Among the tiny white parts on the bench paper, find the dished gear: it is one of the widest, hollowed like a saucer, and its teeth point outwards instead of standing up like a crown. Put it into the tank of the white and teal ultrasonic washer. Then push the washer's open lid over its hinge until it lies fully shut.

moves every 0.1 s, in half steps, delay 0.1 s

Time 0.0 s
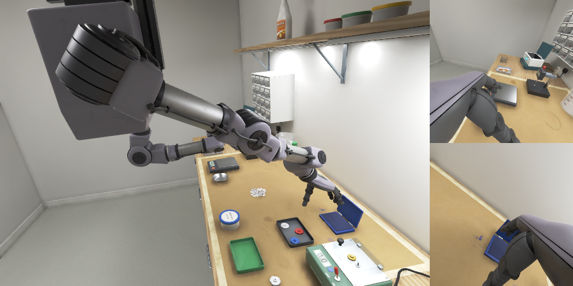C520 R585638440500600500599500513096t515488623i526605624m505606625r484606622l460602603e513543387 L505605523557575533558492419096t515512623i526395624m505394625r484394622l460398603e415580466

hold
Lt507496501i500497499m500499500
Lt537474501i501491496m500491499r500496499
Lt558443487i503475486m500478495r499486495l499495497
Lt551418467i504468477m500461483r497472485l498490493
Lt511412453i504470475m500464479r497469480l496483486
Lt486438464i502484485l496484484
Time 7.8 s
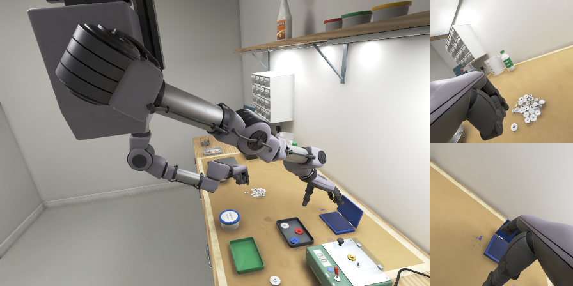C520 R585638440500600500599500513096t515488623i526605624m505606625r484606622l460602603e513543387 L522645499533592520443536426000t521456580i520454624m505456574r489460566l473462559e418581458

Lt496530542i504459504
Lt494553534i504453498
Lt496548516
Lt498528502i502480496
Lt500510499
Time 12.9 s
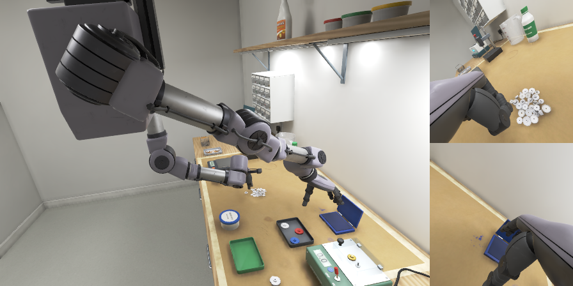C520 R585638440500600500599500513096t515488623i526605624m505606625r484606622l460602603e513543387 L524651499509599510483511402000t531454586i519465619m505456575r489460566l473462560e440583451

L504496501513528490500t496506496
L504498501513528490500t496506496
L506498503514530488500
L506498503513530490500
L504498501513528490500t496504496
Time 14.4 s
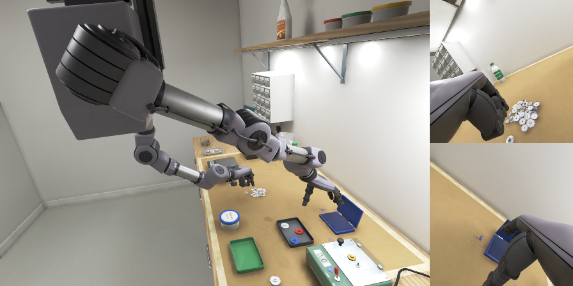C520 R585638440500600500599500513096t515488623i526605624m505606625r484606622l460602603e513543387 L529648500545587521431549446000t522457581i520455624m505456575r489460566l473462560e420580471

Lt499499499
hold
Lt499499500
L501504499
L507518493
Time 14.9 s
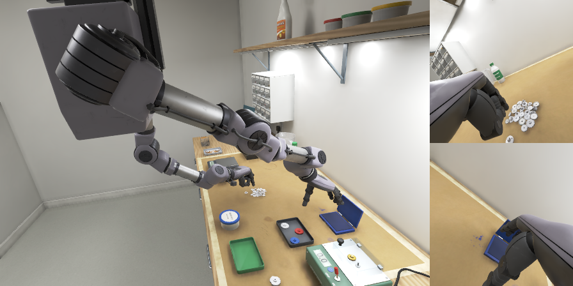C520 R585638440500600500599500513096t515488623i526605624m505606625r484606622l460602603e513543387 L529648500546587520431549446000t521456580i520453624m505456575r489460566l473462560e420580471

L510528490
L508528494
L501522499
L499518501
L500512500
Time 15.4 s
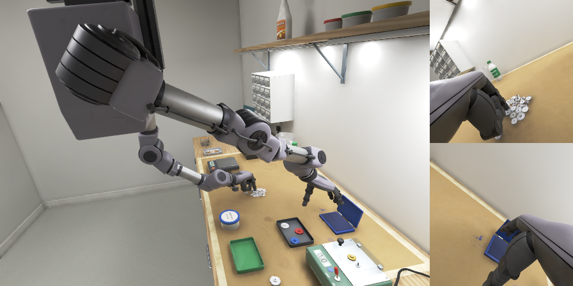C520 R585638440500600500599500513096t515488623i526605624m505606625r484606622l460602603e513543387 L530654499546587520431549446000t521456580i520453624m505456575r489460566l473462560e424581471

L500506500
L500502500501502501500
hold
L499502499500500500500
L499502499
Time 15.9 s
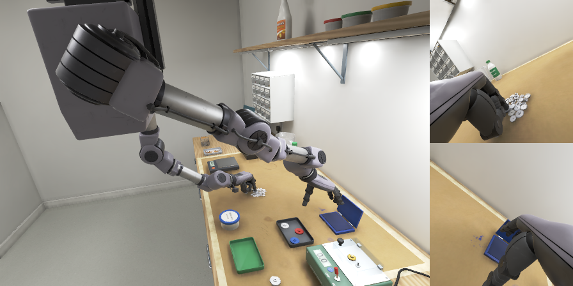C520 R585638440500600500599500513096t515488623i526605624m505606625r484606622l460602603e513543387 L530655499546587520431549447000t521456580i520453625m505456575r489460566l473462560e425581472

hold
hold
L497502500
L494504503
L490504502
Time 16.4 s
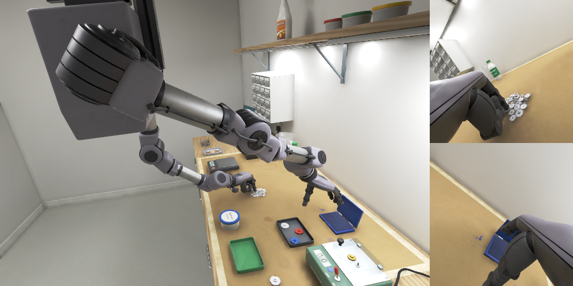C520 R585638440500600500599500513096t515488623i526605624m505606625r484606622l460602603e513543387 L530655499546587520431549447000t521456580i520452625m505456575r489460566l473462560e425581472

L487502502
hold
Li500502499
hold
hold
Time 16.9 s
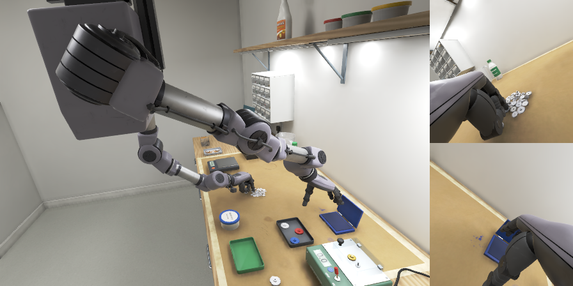C520 R585638440500600500599500513096t515488623i526605624m505606625r484606622l460602603e513543387 L528655499546587520431549447000t521456580i520452625m505456575r489460566l473462560e423581472

Li500503499
Li500504499
L494502500i500503499
L490502502
L483504503
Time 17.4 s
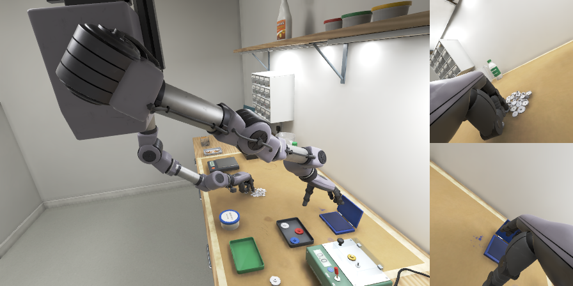C520 R586638440500600500599500513096t515488623i526605624m505606625r484606622l460602603e513543387 L528655499546587520431549447000t521456580i520454624m505456575r489460566l473462560e423581472

L479504502
L477504503i500499500
L480504503
L487502502
L493498499
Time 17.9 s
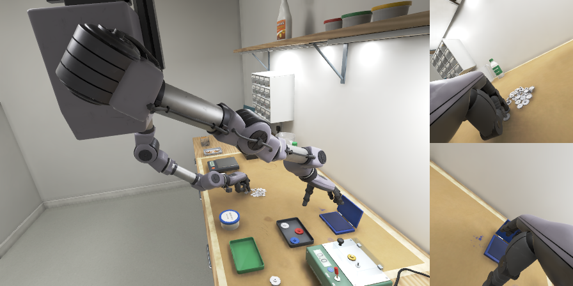C520 R585638440500600500599500513096t515488623i526605624m505606625r484606622l460602603e513543387 L523655500546587520431549447000t521456580i520454624m505456575r489460566l473462560e419580473

L499484499497490503500
L503468500492474506500
L506456500487466507500
L503452500486466509500
L500466500490474507500
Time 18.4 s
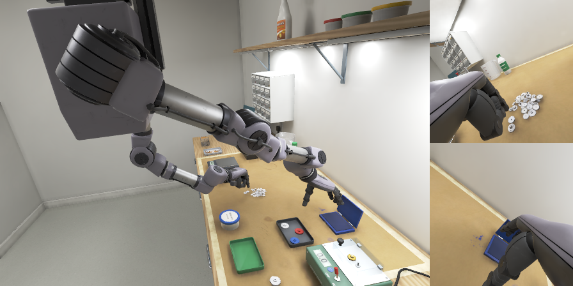C520 R585638440500600500599500513096t515488623i526605624m505606625r484606622l460602603e513543387 L523648500538590521440542432000t521456580i520455624m505456575r489460566l473462560e418581465

L499486499
hold
hold
L501500499
Lt500499504i501493503
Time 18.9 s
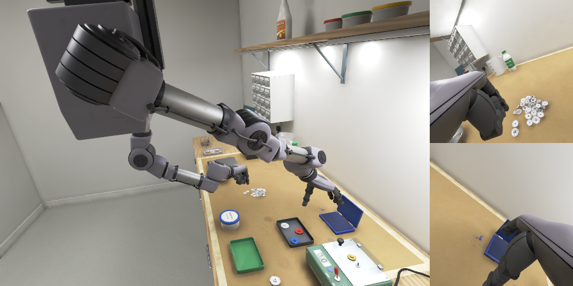C520 R585638440500600500599500513096t515488623i526605624m505606625r484606622l460602603e513543387 L523645500534591521445538426000t521456580i520455624m505456575r489460566l473462560e418581459

Lt499502520i502477506
Lt496521539i503462505
Lt494550538i504454501
Lt495553522i504459496
Lt498536504
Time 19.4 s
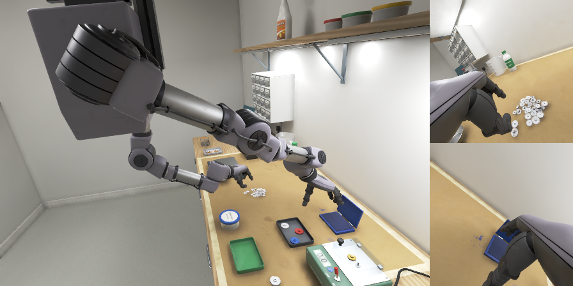C520 R585638440500600500599500513096t515488623i526605624m505606625r484606622l460602603e513543387 L523645500534591522445538426021t517475619i523422630m505456575r489460566l473462560e418581459

Lt500515498
hold
hold
L501502501494486503500t500494501i500501500
L503506500487470507500t500491501i500505501
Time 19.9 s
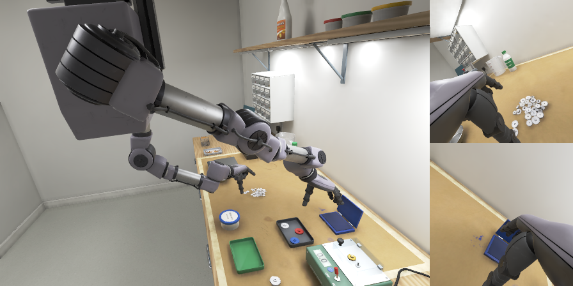C520 R585638440500600500599500513096t515488623i526605624m505606625r484606622l460602603e513543387 L523645500534592522445538425071t515512623i526395625m505456575r489460566l473462560e418581459

L506506497485464507500t500488501i499508501
L503508497486464509500t500489500i499510501
L500508500486464512500t500489495i499510500
L501506499486464509500t500489490i499510496
L503506500486464509500t500490486i499510491
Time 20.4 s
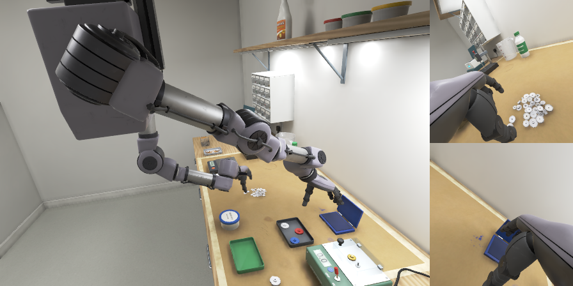C520 R585638440500600500599500513096t515488623i526605624m505606625r484606622l460602603e513543387 L523647500520596518471523407046t516494622i525409626m505456575r489460566l473462560e429582452

L503508500486464509500t500490488i500510487
L503508500486466509500t500490493i500509488
L503508500485466510500t500490497i499509492
L501506501485464510500i499510497
L503506500487464510500t500496500i499510499
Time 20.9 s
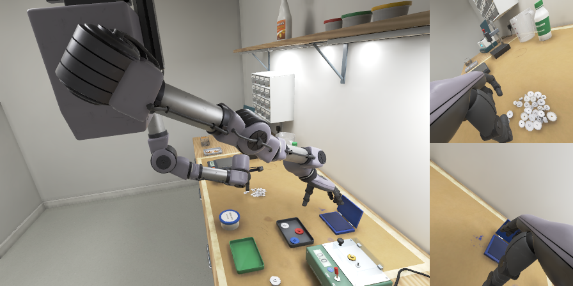C520 R585638440500600500599500513096t515488623i526605624m505606625r484606622l460602603e513543387 L523650499508599509502508400022t516478608i523426610m505456575r489460566l473462560e442582451

L501508501487466510500i500505500
L501506501487470507500i500504500
L501502501492482506500
L500502500497492503500t500499500i500502500
Lt500497500
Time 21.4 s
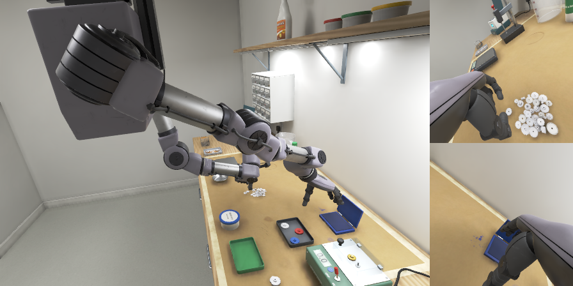C520 R585638440500600500599500513096t515488623i526605624m505606625r484606622l460602603e513543387 L523651499500600500526500404015t516475608i523434610m505456575r489460566l473462560e453581453

L500500500500498500500t500499499i500503499m500500499l500500499
Lt500493497i499509496m500500497r500500498l500500498
Lt500499500i500499500m500500499r500501500l500500499
L497504500i500497501m500500501r500500501
L494518500500490500500r500500501l500500501
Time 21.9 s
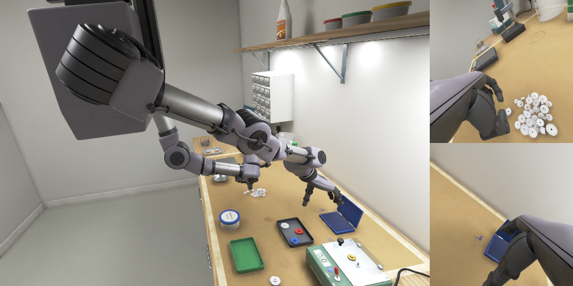C520 R585638440500600500599500513096t515488623i526605624m505606625r484606622l460602603e513543387 L523651499500600500528500404008t516470607i522438608m505456573r489460565l473462559e454581454

L492532500500480500500
L497532500500484500500
L500526500
L500520500
L500514500
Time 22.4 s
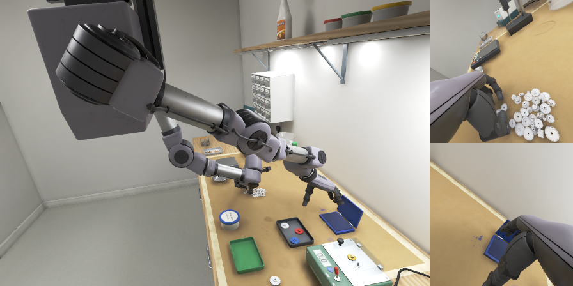C520 R585638440500600500599500513096t515488623i526605624m505606625r484606622l460602603e513543387 L522658499500600500537500407011t516472608i523435609m505456574r489460566l473462559e458580455

hold
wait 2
Lt500495500i500503500
Lt500494500i500504500
Li500504500
Li500504500
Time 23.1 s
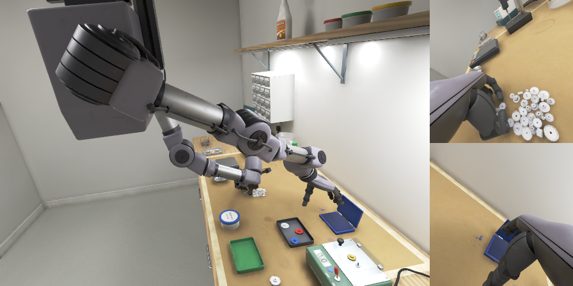C520 R585638440500600500599500513096t515488623i526605624m505606625r484606622l460602603e513543387 L522659499500600500537500407007t516469608i522438609m505456574r489460566l473462559e458580455

Li500504500
Lt500503500i500501500
Lt500500499i500502499m500500498r500500498l500500499
Lt501498498m500500497r500500497l500500497
Lt501495499i500503499m500500497r500500497
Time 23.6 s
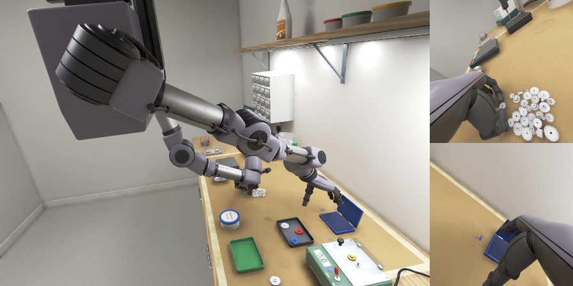C520 R585638440500600500599500513096t515488623i526605624m505606625r484606622l460602603e513543387 L522659499500600500537500407005t516468608i522441609m505456574r489460566l473462559e458580455

Lm500500497r500500497
Lt500497500i500503499m500500497r500500497l500500498
Lt500497499m500500497r500500497l500500498
Lm500500497r500500497l500500498
R513490498501502496500 L497498500m500500497r500499498l500500498
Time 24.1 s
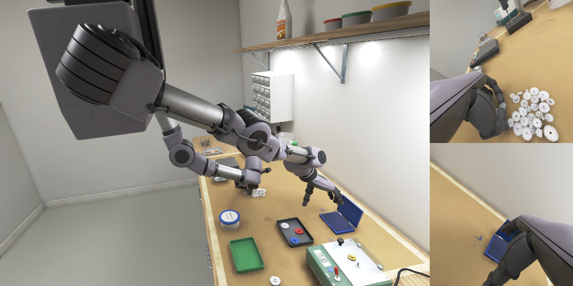C520 R585638440500600500599500513096t515488623i526605624m505606625r484606622l460602603e513543387 L522659499500600500537500407002t515466608i522442609m505456569r489460561l473462555e458580455

R538472498504504490500 L497492500
R562456487508508483500e480536486 L500484500t501497499i500504499m500499498r500499499l500499498
R574450472509512479500e477542481 L500476500
R575450453508514474500 L500462500501504496500
R574448441507516473500 L500438500507514487500
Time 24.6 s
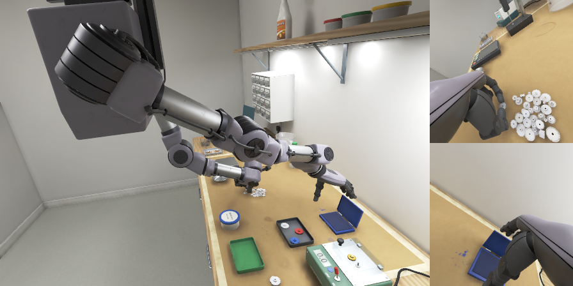C520 R597630437511599504599488507096t515488623i526605624m505606625r484606622l460602603e511547385 L522656499500600500537500407003t515466608i522442609m505455565r488459558l473462553e457580455

R562452427505518474500 L494426506510520481500
R551454418505518474500 L488428516511520480500
R539456410504516473500 L486434526512522479500
R525456405502516474500 L485444530512524476500
R508458402501516476500 L484454531511524477500
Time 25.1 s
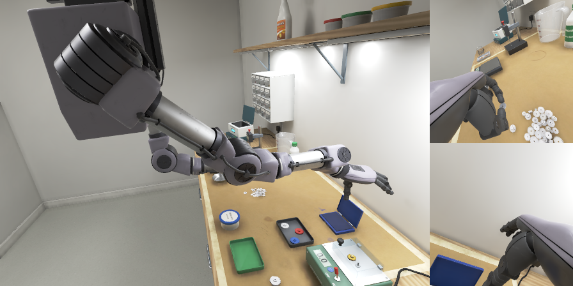C520 R614616417536593505593465491096t515488623i526605624m505606625r484606622l460602603e504559376 L521638503517598507521503402003t515466608i522442610m505455565r488459558l473461552e440583452

R494458400500516475500 L484450537512524476500
R477460403498514476500 L482448539512522476500
R460460406498512476500 L481448543512524476500
R446462415497510477500 L482448541512524476500
R432464424497510480500 L482448541512522476500
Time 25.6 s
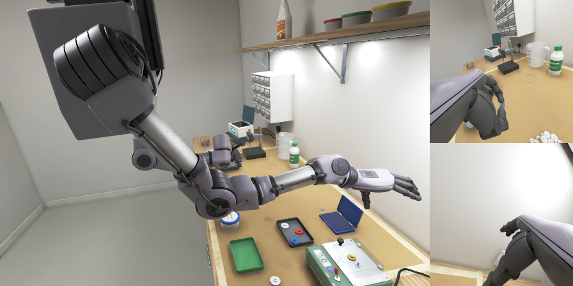C520 R611604391556583499581445480096t515488623i526605624m505606625r484606622l460602603e487573365 L517624513540591510500511401003t515466608i522442610m505455565r488459558l473461552e419581461

R422466434497508483500 L482450541512522476500
R414464442497506483500 L484448543512524476500
R414468454498506487500 L486460531510518481500
R422472466500506492500 L495480514504508490500
R446478478500504494500
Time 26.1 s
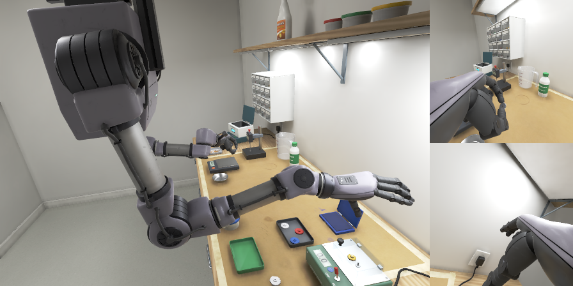C520 R590593374568573493570433476096t515488623i526605624m505606625r484606622l460602603e462582357 L514610523560580508483523404003t515466608i522442610m505455565r488459558l473461552e401571483

R476490491
R496500499499500499500
hold
R500502500500500500500
B500502500
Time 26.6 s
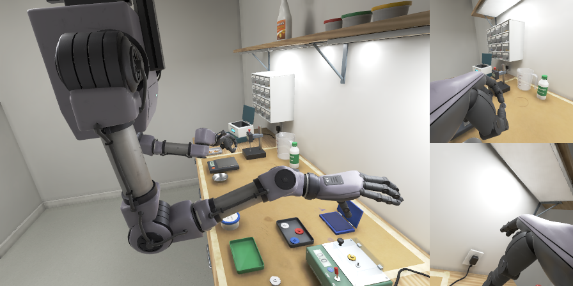C520 R583590371570571492568431476096t515488623i526605624m505606625r484606622l460602603e454583356 L514610523561579508483523404003t515466608i522442610m505455565r488459558l473461552e400571484

B501506500
B501512500
B502520501
L499500501 B503527501
B504533501
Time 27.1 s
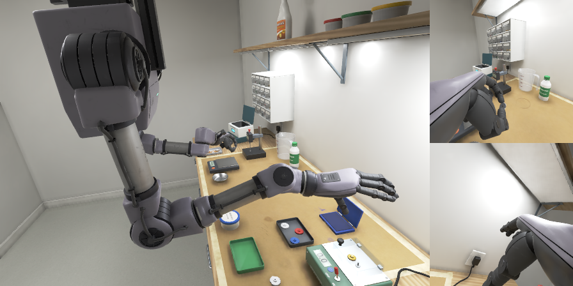C520 R583590375570571492568431476096t515488623i526605624m505606625r484606622l460602603e454583361 L513610528561579508483523404003t515466608i522442610m505455565r488459558l473461552e400571489

B504538501
B505544502
B506549502
B506555502
B506559502
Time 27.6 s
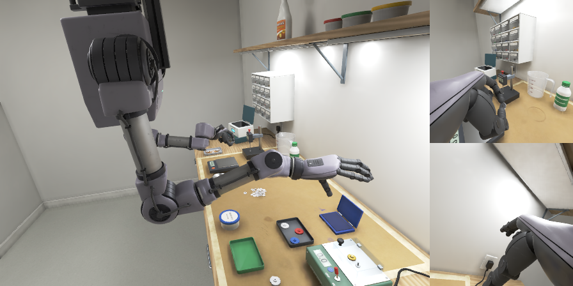C520 R583591398570571492568431476096t515488623i526605624m505606625r484606622l460602603e454583383 L512610551561579509484523404003t515466608i522442610m505455565r488459558l473461552e399571510

B507562502
B507565502
B508569502
B508570503
B508572503
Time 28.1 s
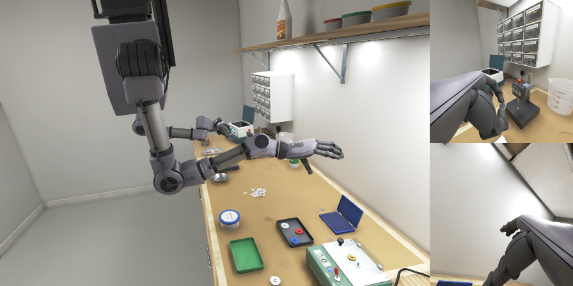C520 R582591434570571493568431476096t515488623i526605624m505606625r484606622l460602603e453583418 L510610586561579509485523404003t515466608i522442610m505455565r488459558l473461552e397571545

B508572502
B508572502
B508572502
B508570503
B508569503
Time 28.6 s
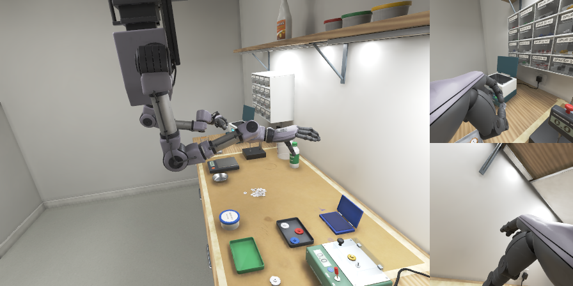C520 R581591475570571494568431477096t515488623i526605624m505606625r484606622l460602603e452583457 L507610626561579510486523404003t515466608i522442610m505455565r488459558l473461552e395571584

B507567502
B507563502
B506559502
B506556502
Lt501497500i500504497m500500499r500499499l500499500 B506550502
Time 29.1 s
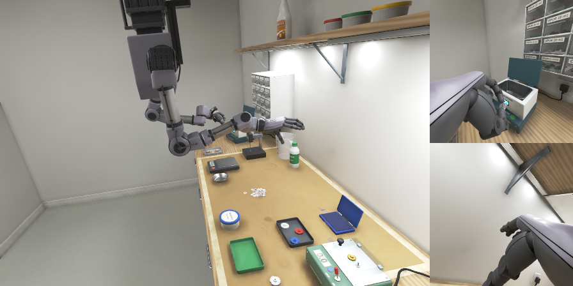C520 R579590512570571494568431478096t515488623i526605624m505606625r484606622l460602603e450583493 L505610662561579510486523404003t515466608i522442610m505455565r488459558l473461552e392571619

B505545501
B504539501
B504534501
R500500500 B503527501
B502521501
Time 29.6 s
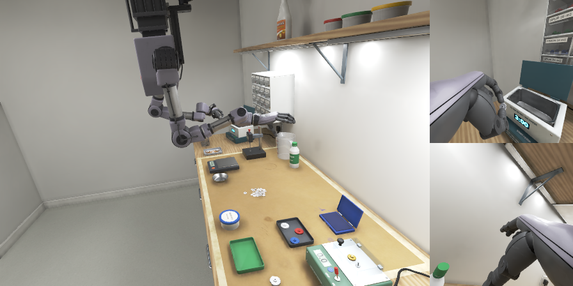C520 R578591537570571495569431478096t515488623i526605624m505606625r484606622l460602603e449583517 L502610687561579511487523404003t515467609i522443608m505455564r488458557l472461552e390571643

B502514501
Lt502495498i500503500 B501507500
Lt502494497
hold
hold
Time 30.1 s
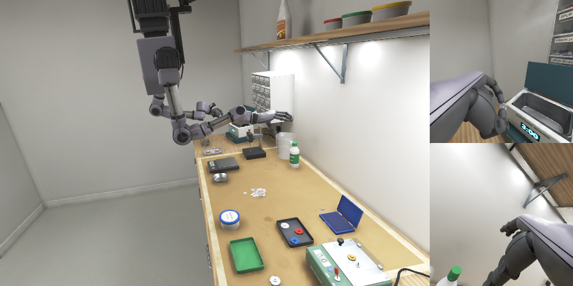C520 R577591543570571495569431478096t515488623i526605624m505606625r484606622l460602603e449583524 L502610693561579511487523404003t516467609i522443609m505455564r488458557l472461552e390571649

hold
hold
hold
L528504506498490513500
L556510510497482525500
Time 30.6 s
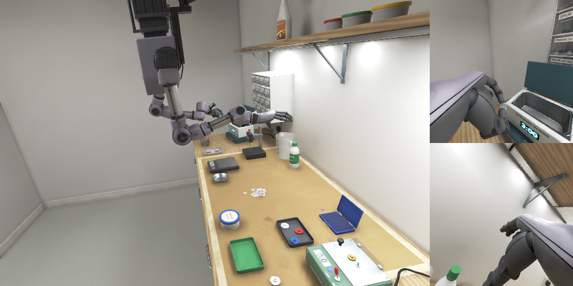C520 R577591543570571495569431478096t515488623i526605624m505606625r484606622l460602603e449583524 L502610693559580511488523403003t516467609i522443610m505455564r488458557l472461552e390571649

L575512506494480531500
L569512506492478532500
L568512507495478532500
L569512508495478532500
L568512510494478531500
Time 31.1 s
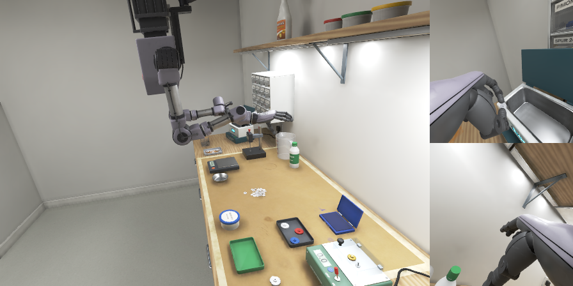C520 R577590543570571495569431478096t515488623i526605624m505606625r484606622l460602603e449583524 L520614696532593516501517401003t516467609i522443610m505455564r488458557l472461552e423582639

L566512508494480531500
L559514507495480532500
L551518507495480530500
L545538507497484520500
L538558508498492510500
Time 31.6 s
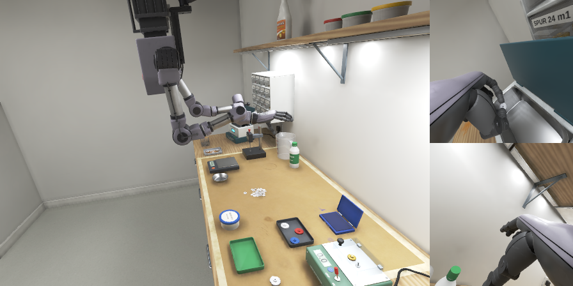C520 R577590543570571495569431478096t515488623i526605624m505606625r484606622l460602603e449583524 L535619698502599514516514402003t516467609i522443610m505455564r488458557l472461552e458576638

L523570503
L508572503
L500566500500500500500
L500560500
L500552500
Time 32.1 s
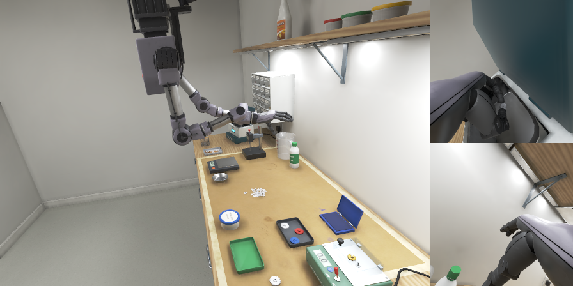C520 R577591543570571495569431478096t515488623i526605624m505606625r484606622l460602603e449583524 L539637698498599514518514403003t516467609i522443610m505455564r488458557l472461552e470571638

L500542500
L499524499
L500508500t500495497
L500502500
hold
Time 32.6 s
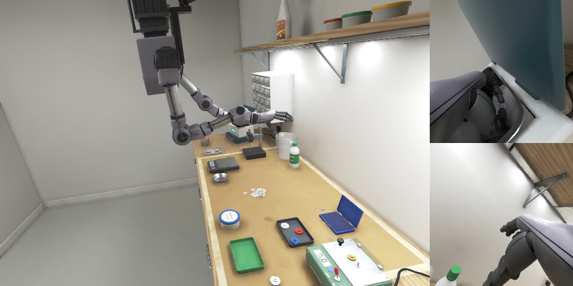C520 R577591543570571495569431478096t515488623i526605624m505606625r484606622l460602603e449583524 L539644698498599514518514403003t515467609i522443610m505455564r488458557l472461552e474568639

hold
Lt501496498i500502499
Lt501499500i500501500
Lt500501500i500499500
hold
